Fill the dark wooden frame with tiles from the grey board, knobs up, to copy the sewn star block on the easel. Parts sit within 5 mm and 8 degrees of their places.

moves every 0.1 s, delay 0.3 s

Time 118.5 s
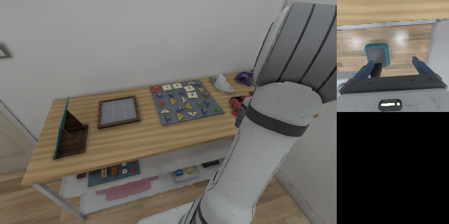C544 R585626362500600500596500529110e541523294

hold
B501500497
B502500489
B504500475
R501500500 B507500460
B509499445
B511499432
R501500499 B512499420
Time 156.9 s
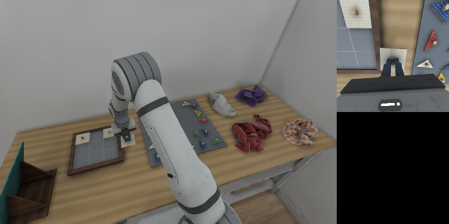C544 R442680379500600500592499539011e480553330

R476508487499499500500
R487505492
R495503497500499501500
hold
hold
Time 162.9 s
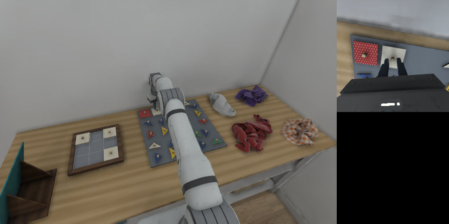C544 R480687454498600503585500553022e503600366

R500511499
R500511499
R500509500
R500506500
hold
hold
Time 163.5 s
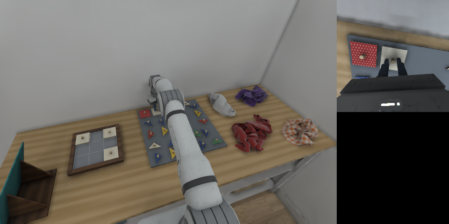C544 R480691453498600503585500552022e503603366

hold
hold
R500500500500500500478
hold
hold
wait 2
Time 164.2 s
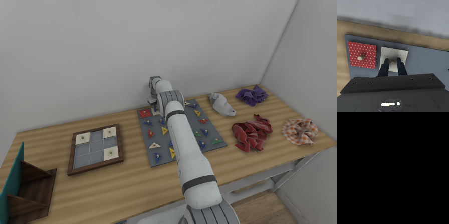C544 R480692453498600503585500552022e503604367

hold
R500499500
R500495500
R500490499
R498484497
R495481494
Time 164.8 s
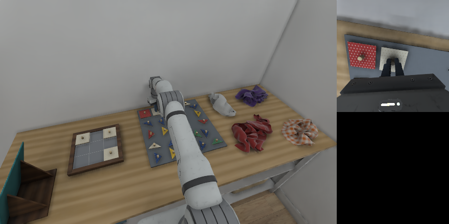C544 R480692453498600503585500552010e503604367

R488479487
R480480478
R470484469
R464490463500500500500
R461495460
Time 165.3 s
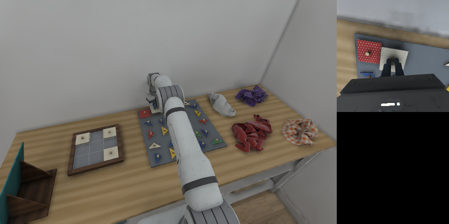C544 R477684451498600503585500552010e502595364

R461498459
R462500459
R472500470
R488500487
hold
